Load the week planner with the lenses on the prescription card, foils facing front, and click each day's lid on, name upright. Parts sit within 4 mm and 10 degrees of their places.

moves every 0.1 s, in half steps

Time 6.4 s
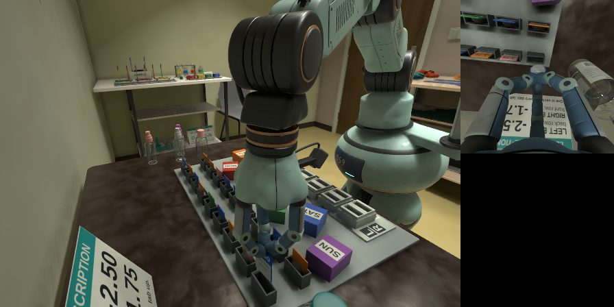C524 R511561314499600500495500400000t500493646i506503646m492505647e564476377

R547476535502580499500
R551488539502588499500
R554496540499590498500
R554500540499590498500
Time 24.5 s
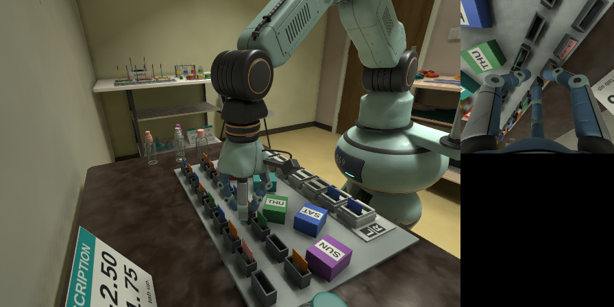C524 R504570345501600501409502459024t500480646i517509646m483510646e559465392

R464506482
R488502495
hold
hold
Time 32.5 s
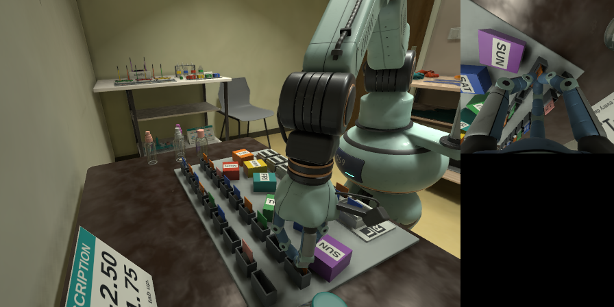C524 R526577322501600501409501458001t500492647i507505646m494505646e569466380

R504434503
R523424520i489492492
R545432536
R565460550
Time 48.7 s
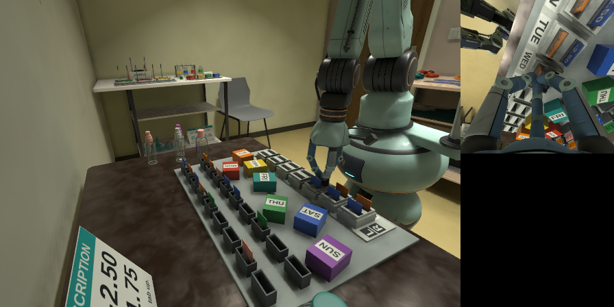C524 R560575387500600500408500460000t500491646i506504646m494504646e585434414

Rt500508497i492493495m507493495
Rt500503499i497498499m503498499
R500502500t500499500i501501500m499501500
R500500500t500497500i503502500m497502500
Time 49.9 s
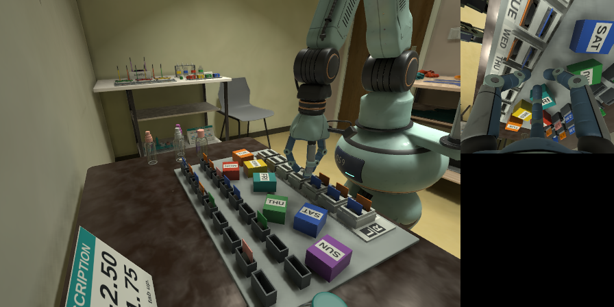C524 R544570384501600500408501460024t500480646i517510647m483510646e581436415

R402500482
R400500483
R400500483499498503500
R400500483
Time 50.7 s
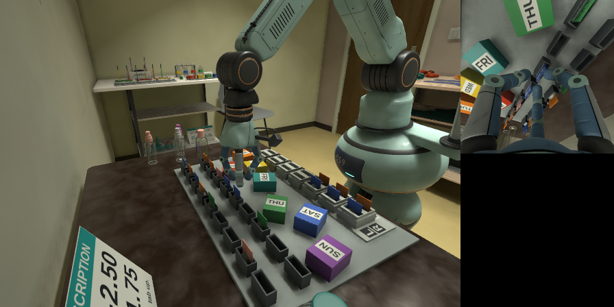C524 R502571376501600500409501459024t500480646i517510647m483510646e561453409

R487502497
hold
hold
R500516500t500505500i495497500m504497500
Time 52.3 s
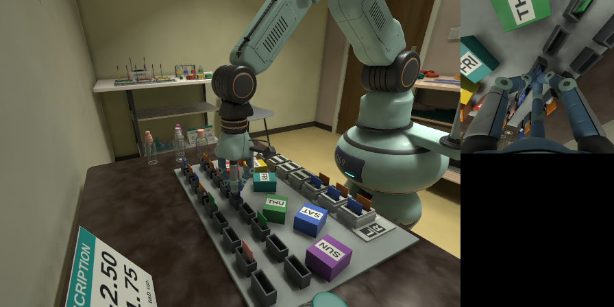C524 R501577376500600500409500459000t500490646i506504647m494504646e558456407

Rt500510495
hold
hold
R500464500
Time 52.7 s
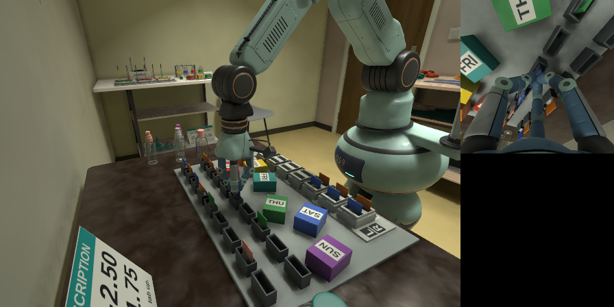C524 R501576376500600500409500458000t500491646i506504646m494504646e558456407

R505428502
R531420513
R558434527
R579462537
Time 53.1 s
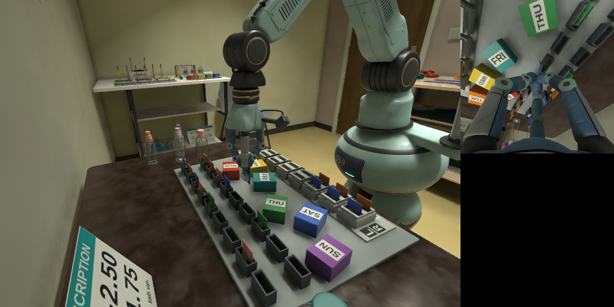C524 R507561379500600500409500458000t500491646i506504646m494504646e567445412

R590488542
R596500544501502497500
R598500543
R598500543
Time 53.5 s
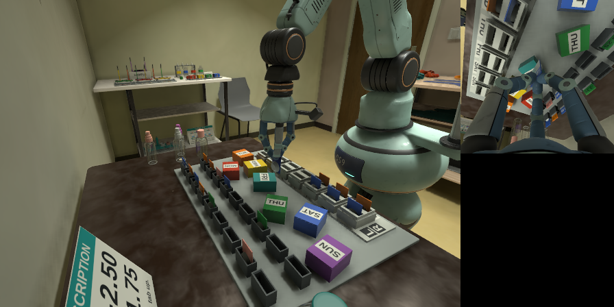C524 R531560389500600500409500459000t500491646i506504646m494504646e580435419

R595502542
R581510537
R564518530
R538514517
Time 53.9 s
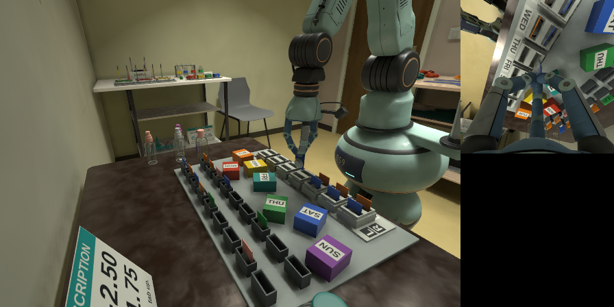C524 R546562397500600500409500459000t500491646i506504646m494504646e590430424

R512504505
hold
hold
R499516498500506500500
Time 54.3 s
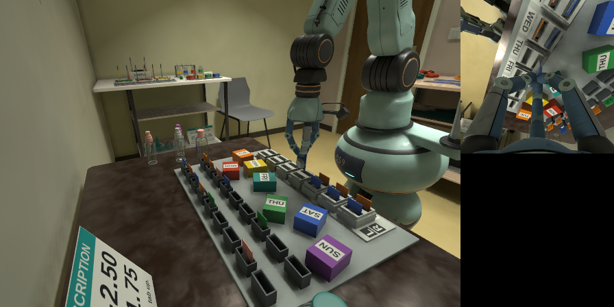C524 R547563397500600500409500459000t500491646i506504646m494504646e590429425

R498532496498510501500
R498536496
R500532500
R503536501500502500500
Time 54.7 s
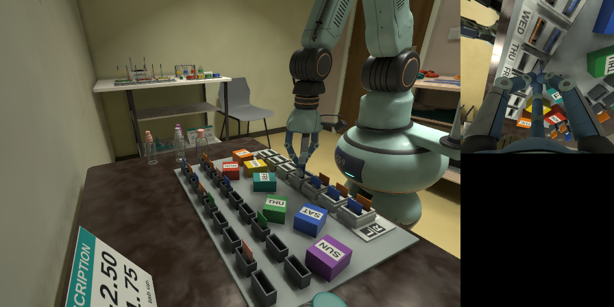C524 R547571397500600500407500463000t500491646i506504646m494504646e585432421

R503540501
R500526500
hold
hold
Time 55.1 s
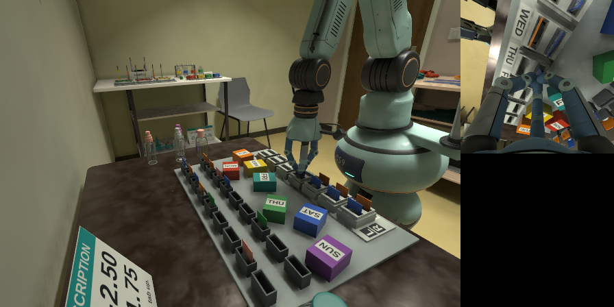C524 R548575397500600500407500464000t500491646i506504646m494504646e580435419

R501502502t500508496i490494494m508495494
Rt500503499i497498498m503498498
R500498500t500499500i501500500m499500500
R502494499t500497500i503501500m498501500
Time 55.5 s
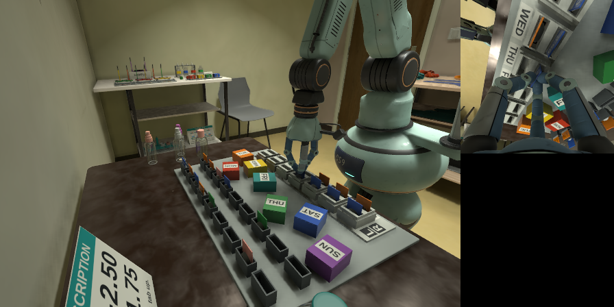C524 R548575397500600500407500464003t500489647i507505647m493505647e580435419

R502488499t500495500i504502500m496502500
R496482500500498500500t500489500i510505500m491505500
R470478495500490500500t500492500
R445478488500480500500t500496500m494503500
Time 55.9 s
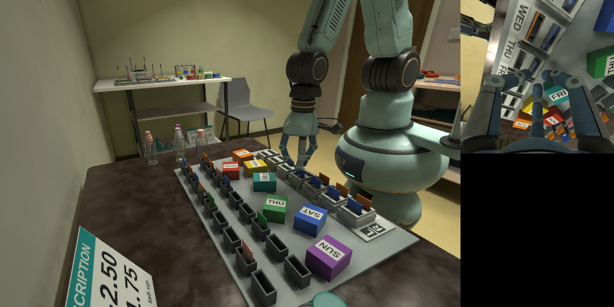C524 R544571396500600500409500459021t500480647i515509647m485509646e582434420

R422486483500466500500
R407496480500456500500
R402500480500454500500m499500500
R402500480501454502500
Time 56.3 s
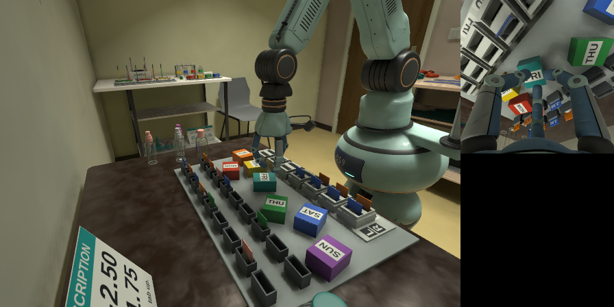C524 R526570392501600500424501435024t500480647i517510647m483510646e573439418

R402500480501452502500
R402500480501452502500
R402502480499452503500
R403502481499452503500
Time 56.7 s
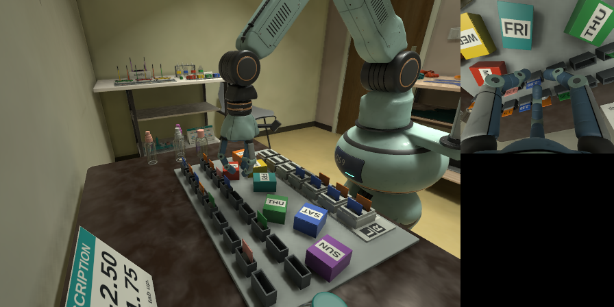C524 R505570388501600500452500412024t500480647i517510647m483510646e562448415

R403500481501454502500
R407500480501456502500
R416504480500462500500
R428508485500470500500
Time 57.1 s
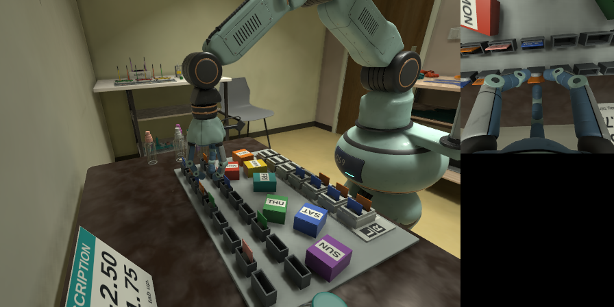C524 R483570383501600501486501401024t500480647i517510647m483510646e552461411

R458506492499482503500
hold
hold
hold
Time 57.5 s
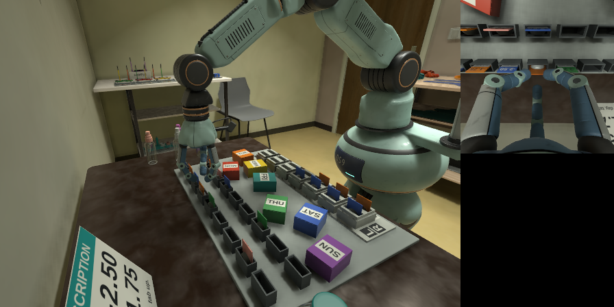C524 R479571382500600500491500400024t500480647i517510647m483510646e549465411

R499516498t500506500i495497500m504498500
R499530498
R500528500t500506500i495497500m504498500
R500518500t500506500i495497500m504497500
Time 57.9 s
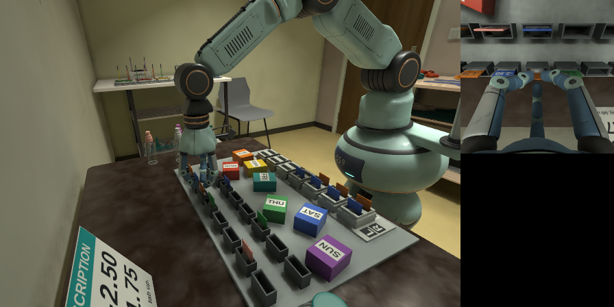C524 R479575382500600500491500400014t500486647i513507647m486508646e548468410

R500510500t500505500i495497500m504497500
Rt500506500i495497500m504497500
Rt500506500i495497500m504498500
Rt500504499i496498499m501500499
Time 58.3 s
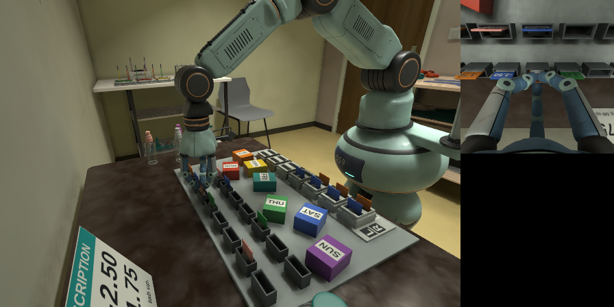C524 R479576382500600500491500400003t500492648i508504648m490506647e547468410

Rt500503497i494497496m506497496
Rt500506495i490494493m510494493
Rt500509494i488493491m513492492
Rm512493493
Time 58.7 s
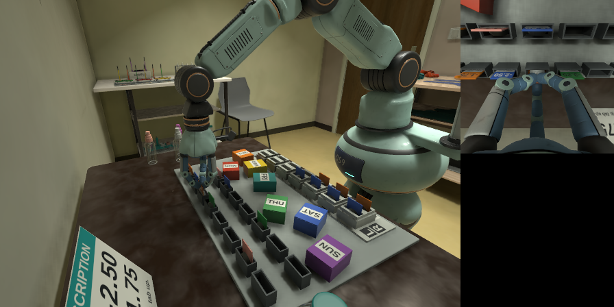C524 R479577382500600500491500400000t500493646i506503646m491505645e547468410

Ri489494493
Rt500508496
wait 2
R500466500500504500500
R505432502500508500500
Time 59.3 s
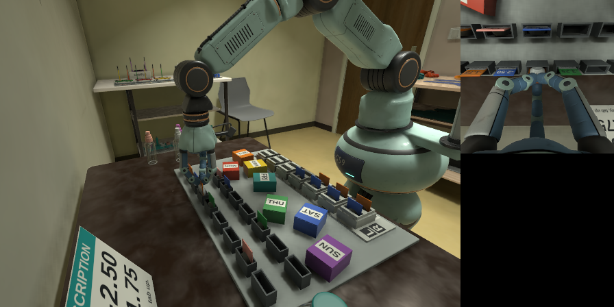C524 R479574382500600500490500401000t500493646i506503646m491505645e548467410

R521424505500524500500
R536440509499544498500
R553462512499566498500
R566482516502582499500
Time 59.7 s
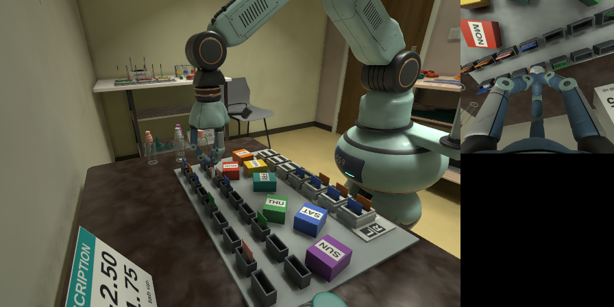C524 R488560384500600500451500413000t500493646i506503646m491505645e556455413

R573494517502590499500
R575498516500592500500
R573500517499592498500
R573500517499594498500
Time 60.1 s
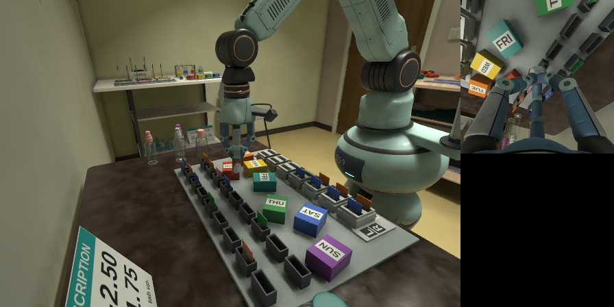C524 R505560388500600500407500464000t500493646i506503646m491505645e566445416

R573500517500594500500
R576498518500594500500
R576500518499592498500
R573500517499592498500
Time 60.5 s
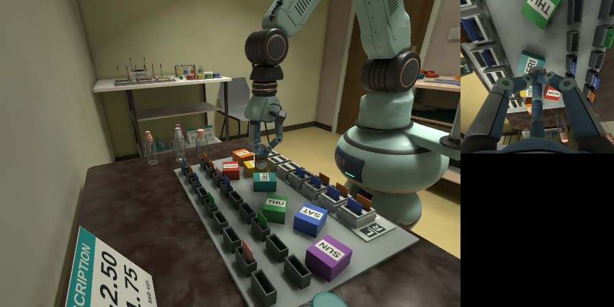C524 R519560392500600500403500525000t500493646i506503646m491505645e576437420

R573500517501594497500
R573500517501594497500
R573500517500592500500
R573500517500592500500
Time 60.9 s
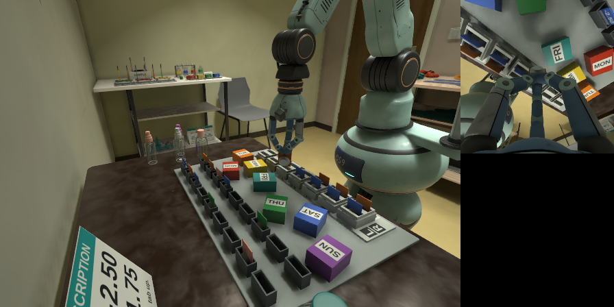C524 R538560396500600500450500586000t500493646i506503646m491505645e585431423

R573500517499590498500
R573502517499586498500
R561510514500568500500
R545516509502548499500
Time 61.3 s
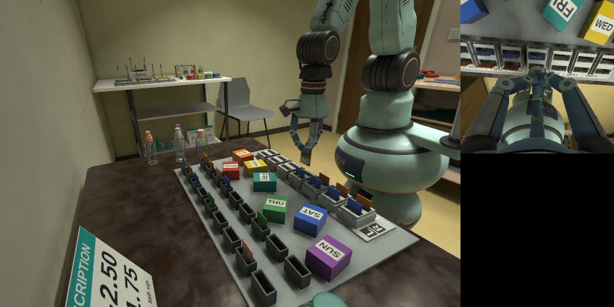C524 R551561399500600500501500600000t500493646i506503646m491505645e594428427

R522512504501526497500
hold
hold
hold
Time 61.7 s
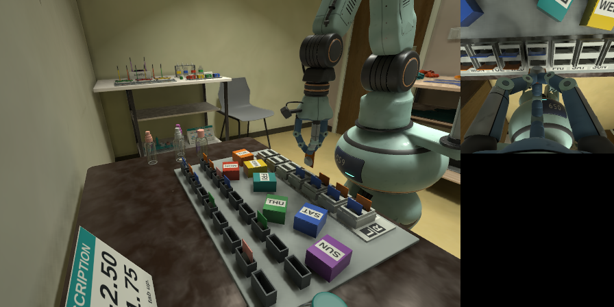C524 R554562400501600500512499599000t500493646i506503646m491505645e594428427

R499516498500500500500
R497532499500502500500
R497534499
R498532501
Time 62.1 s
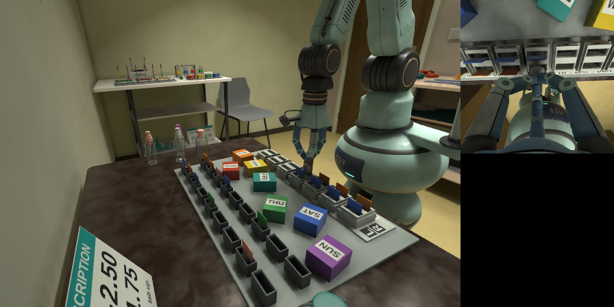C524 R553568400501600501513499599000t500493646i506503646m491505645e589430424

R501536502
R503540501
R502526499
hold
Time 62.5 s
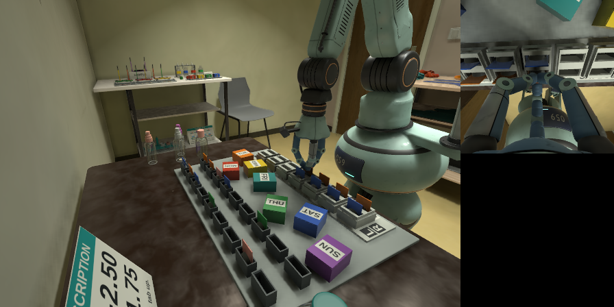C524 R554575400501600501513499599000t500493646i506503646m491505645e583433420

R500500500
hold
Rt500506497i492495495m509495496
Rt500502499i497498499m503498499
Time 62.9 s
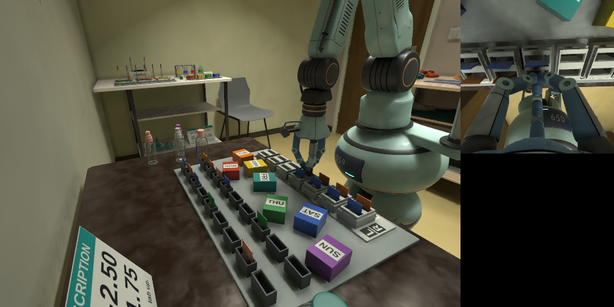C524 R554575400501600501513499599000t500493646i506503646m491505646e583433420

R500502500t500499500i501501500m499500500
R500500500t500497500i503502500m497502500
R500494500t500495499i504503499m496502499
R501486502t500490500i509505500m491506500
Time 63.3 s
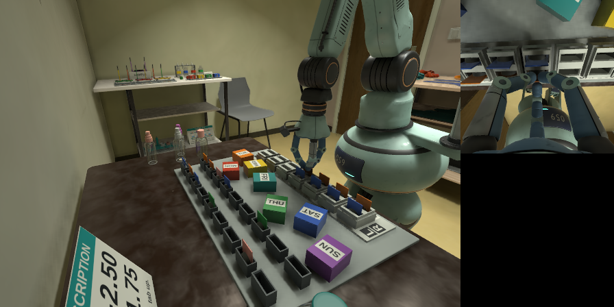C524 R554574400501600500513499599009t500488646i510505646m488507646e583433420

R498482501500496500500i508505501m493504501
R476480496500480500500t500494501m497502501
R451480491500460500500
R434488488500436500500
